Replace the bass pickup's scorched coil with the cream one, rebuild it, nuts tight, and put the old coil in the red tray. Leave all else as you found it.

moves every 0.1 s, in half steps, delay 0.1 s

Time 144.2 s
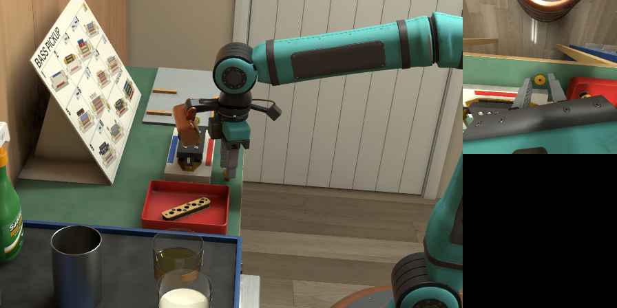C529 R507706595500600500528500404034

hold
hold
R503500500500500500467
hold
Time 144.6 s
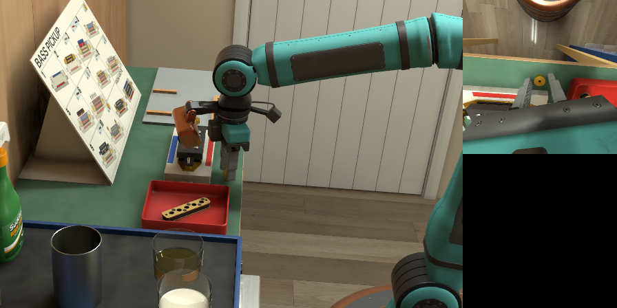C529 R507707595500600500528500404033

hold
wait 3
R500490500
R500478500
R500452500
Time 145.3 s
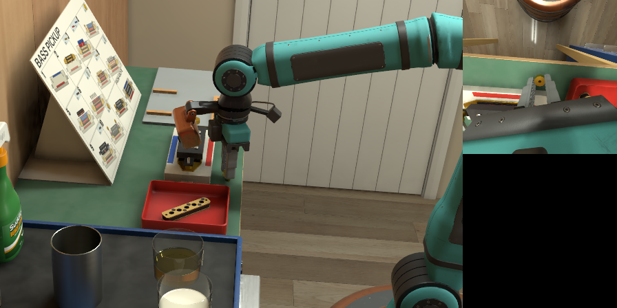C529 R507706595500600500528500404020

R503430500
R500422500500496500500
R498432501499488498500
R487454500499464498500
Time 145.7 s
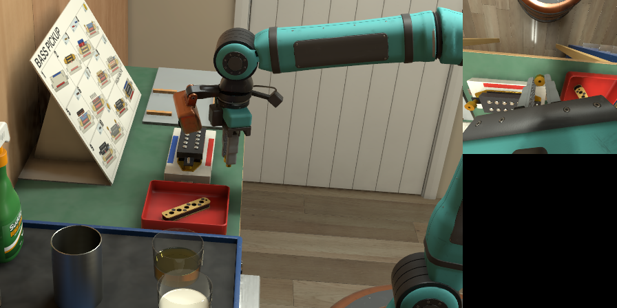C529 R507695595500600500530500405020

R477476500500436500500
R467490500500406500500
R460496501500388500500
R456498501500378500500
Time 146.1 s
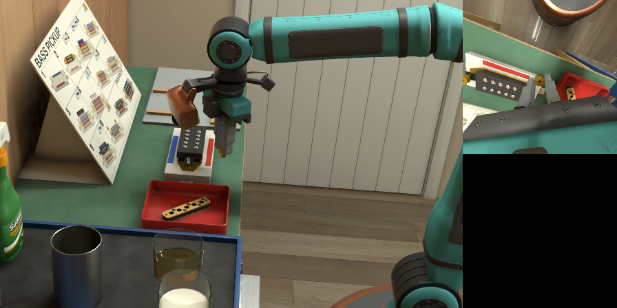C529 R503692595500600500561500421020

R453498501500374500500
R454498500500372500500
R453498501500372500500
R453498501500370500500
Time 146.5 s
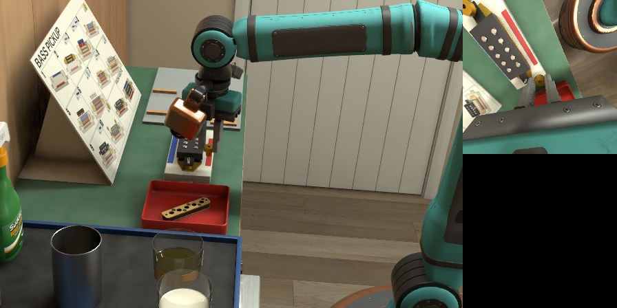C529 R495692595500600500598500478020

R456498501500372500500
R460502501500376500500
R470506500500388500500
R480506500500414500500
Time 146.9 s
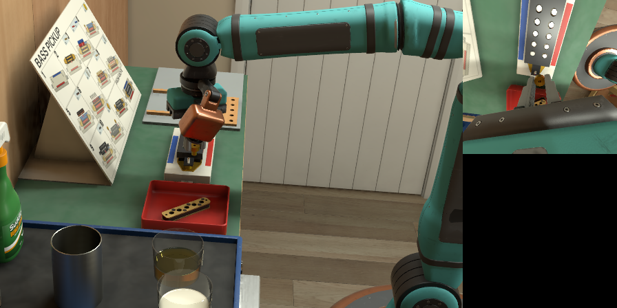C529 R488693596500600500585500552020

R490502500500444500500
R497500500500470500500
hold
hold
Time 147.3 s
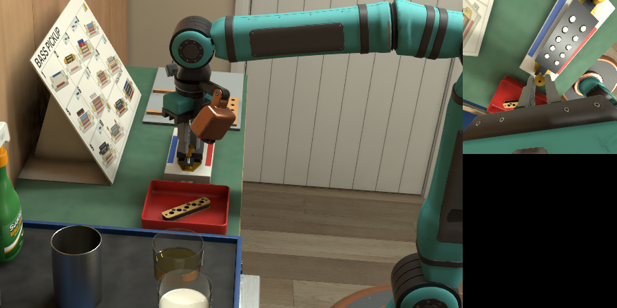C529 R486694596500600500570500571020

R503498500500498500500
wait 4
R502500499
R502502499
R503506500
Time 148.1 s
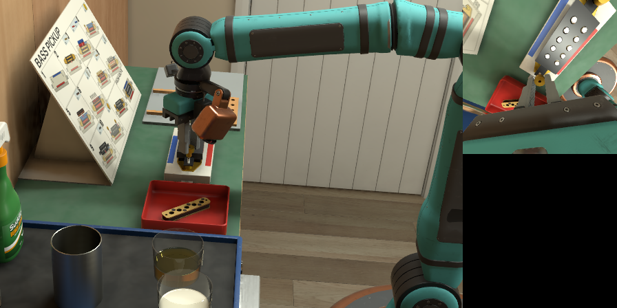C529 R486694596500600500569500572020

R503508500
R503510500
R502510499
R502510499
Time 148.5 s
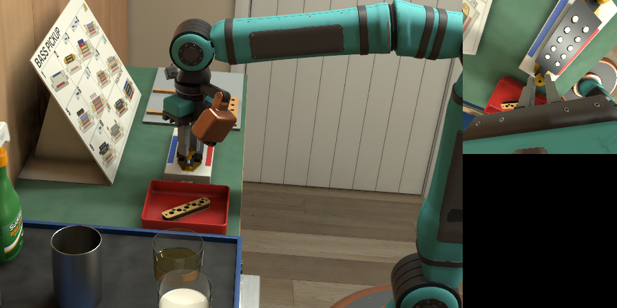C529 R486695596500600500569500572020

R502508499
hold
hold
hold
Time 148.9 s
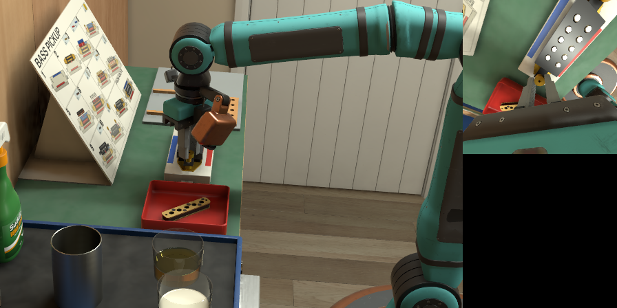C529 R486697596500600500569500572020

R502500499498544501500
R502500499498590501500
R502500499500630500500
R500500500500644500500
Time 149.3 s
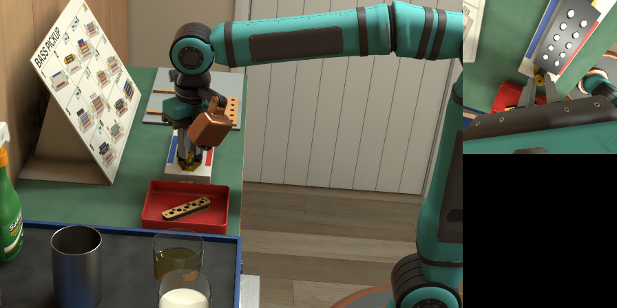C529 R486697596500600500586500552020

R500500500500648500500
R500500500500650500500
R500500500500650500500
R500500500500650500500
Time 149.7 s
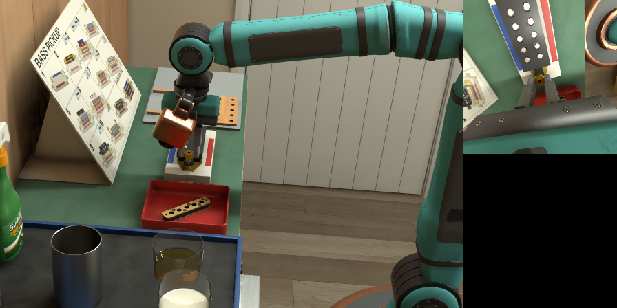C529 R486697596500600500599500483020

R500500500501650502500
R500500500501650502500
R501500502501650502500
R501500502500650500500
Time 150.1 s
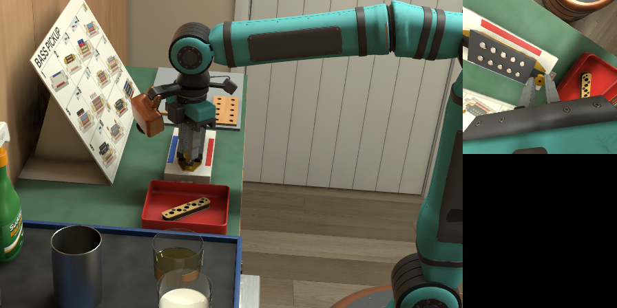C529 R486697596500600500555500416020

R501500502500650500500
R503500500500648500500
R503500500500648500500
R503500500502648499500
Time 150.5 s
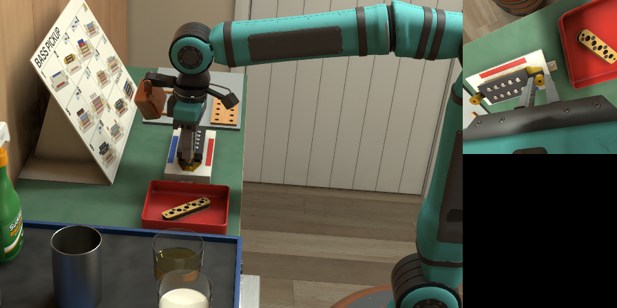C529 R486697596500600499476499403020

R503500500502650499500
R503500500502650499500
R503500500500650500500
R503500500500650500500
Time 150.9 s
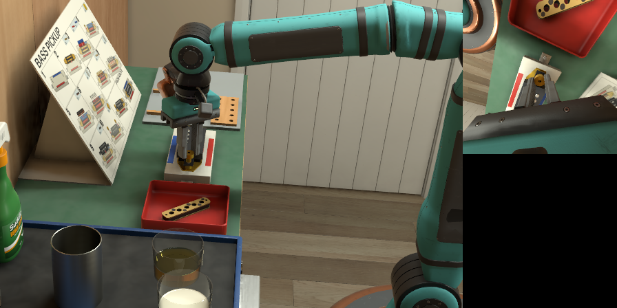C529 R486697596500600500412500452020

R503500500500650500500
R502500499499650498500
R502500499499650498500
R502500499499650498500
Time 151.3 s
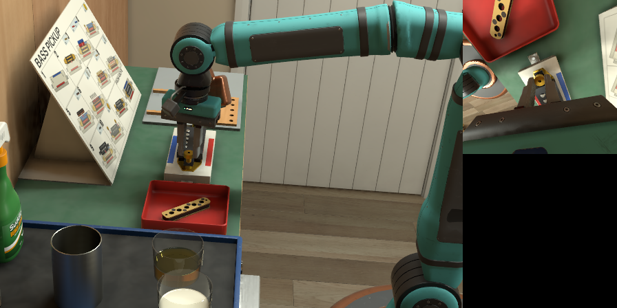C529 R486697596499600500409500541020

R502500499500650500500
R502500499500634500514
R502500499499558498500
R502500499499468498500
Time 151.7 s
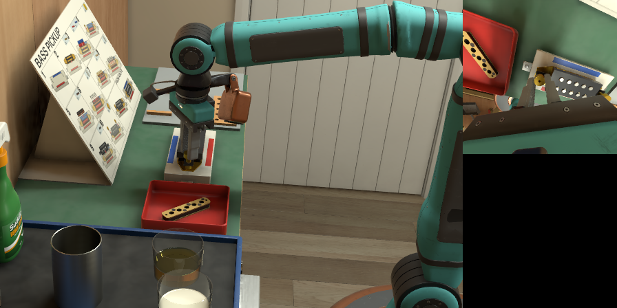C529 R486697596500600500458499591030

R503498500500396500500
R503496500500362500500
R503496500500352500500
R502496499500350500500
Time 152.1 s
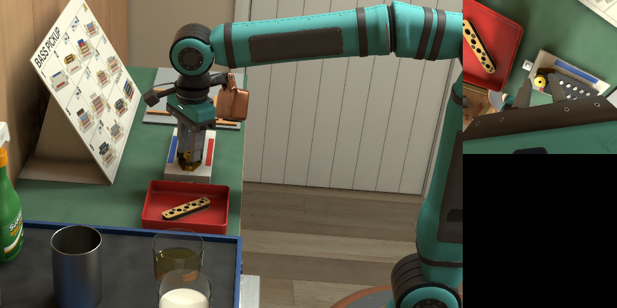C529 R486697596500600500432500573034

R502498499500350500500
R502498499500348500500
R503498500500348500500
R503498500498348501500
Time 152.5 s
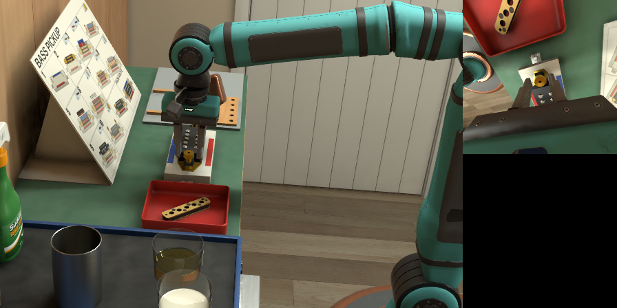C529 R486697596500600500400500499034

R503498500498350501500
R503498500498350501500
R500498500501350502500
R500498500501348502500
